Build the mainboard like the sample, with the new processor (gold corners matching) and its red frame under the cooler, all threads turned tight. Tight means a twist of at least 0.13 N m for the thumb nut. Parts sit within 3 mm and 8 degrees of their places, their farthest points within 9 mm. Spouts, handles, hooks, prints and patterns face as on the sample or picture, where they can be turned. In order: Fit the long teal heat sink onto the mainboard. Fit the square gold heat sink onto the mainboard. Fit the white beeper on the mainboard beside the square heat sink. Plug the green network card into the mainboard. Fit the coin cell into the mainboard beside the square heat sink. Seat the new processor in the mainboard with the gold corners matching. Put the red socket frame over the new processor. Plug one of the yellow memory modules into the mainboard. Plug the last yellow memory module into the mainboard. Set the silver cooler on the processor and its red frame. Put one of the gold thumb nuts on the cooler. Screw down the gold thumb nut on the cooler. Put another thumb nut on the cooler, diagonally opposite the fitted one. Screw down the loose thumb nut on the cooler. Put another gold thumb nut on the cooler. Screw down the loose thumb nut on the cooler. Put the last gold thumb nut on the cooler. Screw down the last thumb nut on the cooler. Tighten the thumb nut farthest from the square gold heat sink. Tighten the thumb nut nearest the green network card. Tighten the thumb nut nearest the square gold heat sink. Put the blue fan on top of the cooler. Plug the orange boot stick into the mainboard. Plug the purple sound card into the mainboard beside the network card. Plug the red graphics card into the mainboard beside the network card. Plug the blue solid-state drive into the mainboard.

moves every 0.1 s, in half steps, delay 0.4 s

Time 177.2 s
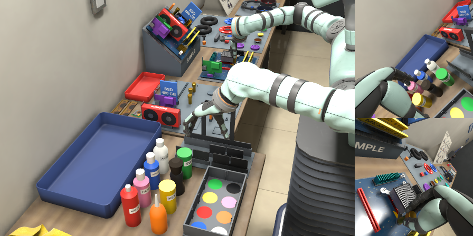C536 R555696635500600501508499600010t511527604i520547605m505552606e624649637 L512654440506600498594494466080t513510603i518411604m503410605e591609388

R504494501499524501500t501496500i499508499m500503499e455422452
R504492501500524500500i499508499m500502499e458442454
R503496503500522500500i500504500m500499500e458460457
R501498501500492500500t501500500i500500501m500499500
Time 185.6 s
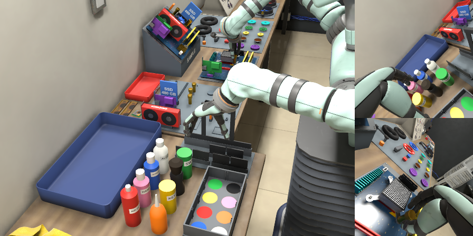C536 R555697635500600500542500591023t512522604i520557605m506557606e605610621 L512655440506600498594494466080t513510603i518411604m503410605e591609388

R503496497500392500500
R501498499500390500500
R504498498499392501500
R504496498499404501500
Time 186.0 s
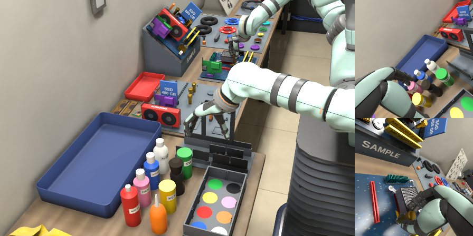C536 R556697635500600500465500594023t512522604i520557605m506557606e624616632 L513654440506600498594494466080t513510603i518411604m503410605e591609388

R503496500499416501500
R503496500499422501500t500504500i500497500m500495500
R501496501499424501500t500505500i500495500m500494500e499516504
R501496501499422501500t500505500m500494500
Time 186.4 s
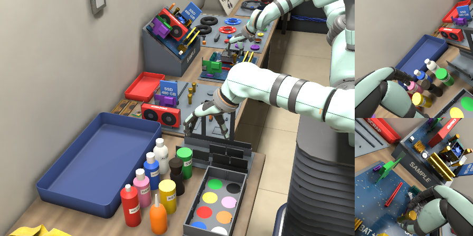C536 R556697634502600500409501540023t512522604i520557605m506557606e643621636 L512654440506600498594494466080t513510603i518411604m503410605e591609388

R503496500499416501500t500505500i500495500m500494500
R503494497499404501500t500499500i500495500m500499499
R501496496497436503500t500501500i500499500m500497499
R501498496499518501500t500507498i499498499m499495497
